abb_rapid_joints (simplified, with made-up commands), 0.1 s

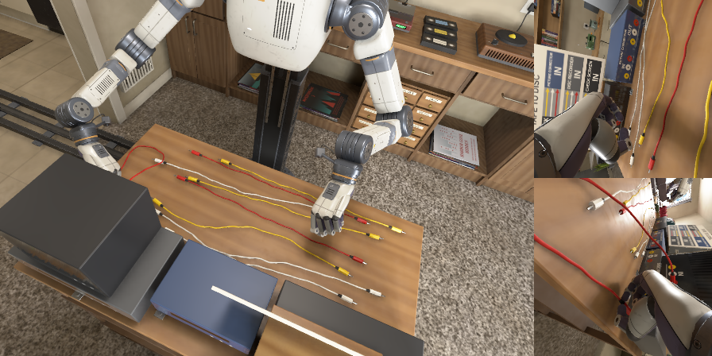R joints 18 40 -18 83 78 -59 -103, 580 -304 814, 55 -4 -84, 0 100 -4, 1, tips 18 35 106, 18 57 108, 6 45 62, -10 43 55, -22 42 51. L joints -5 36 -3 125 16 -70 -18, 484 337 901, 26 46 -85, -87 50 0, 5, tips 18 -33 106, 18 -62 108, 6 -43 74, -10 -40 66, -21 -39 59. Torso joints 751. Camera 900 251 1572, -60 -15 -79, -36 93 10
T_ROB_R: MoveAbsJ [17.6,39.8,-18.2,82.8,77.7,-58.6,-102.9], v10, fine, tool0;
T_ROB_R: g_MoveTo 1.4;
T_ROB_R: Set_thumb [17.8,34.9,106.5];
T_ROB_R: Set_index [18.4,57.1,107.8];
T_ROB_R: Set_middle [6.3,45.5,62.4];
T_ROB_R: Set_ring [-10.0,43.4,55.4];
T_ROB_R: Set_little [-21.8,41.7,50.7];
T_ROB_L: MoveAbsJ [-4.9,35.6,-3.4,124.9,16.2,-69.5,-17.5], v10, fine, tool0;
T_ROB_L: g_MoveTo 5.1;
T_ROB_L: Set_thumb [17.5,-32.6,106.1];
T_ROB_L: Set_index [17.9,-62.0,108.1];
T_ROB_L: Set_middle [5.8,-43.3,73.7];
T_ROB_L: Set_ring [-9.8,-40.1,66.0];
T_ROB_L: Set_little [-21.5,-38.7,59.3];
Set_torso [750.7];

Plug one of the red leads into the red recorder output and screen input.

T_ROB_R: MoveAbsJ [16.3,38.7,-17.2,81.0,80.5,-57.5,-106.7], v80, fine, tool0;
T_ROB_R: g_MoveTo 0.0;
T_ROB_R: Set_thumb [18.5,42.2,102.4];
T_ROB_R: Set_index [19.6,50.7,104.0];
T_ROB_R: Set_middle [6.3,45.6,62.4];
T_ROB_R: Set_ring [-10.2,43.7,55.2];
T_ROB_R: Set_little [-21.1,40.8,51.3];
T_ROB_L: g_MoveTo 5.2;
T_ROB_L: Set_thumb [17.7,-32.9,106.7];
T_ROB_L: Set_index [17.5,-61.6,107.5];
T_ROB_L: Set_middle [5.7,-43.5,74.1];
T_ROB_L: Set_ring [-9.9,-40.1,65.7];
T_ROB_L: Set_little [-21.1,-38.8,59.0];
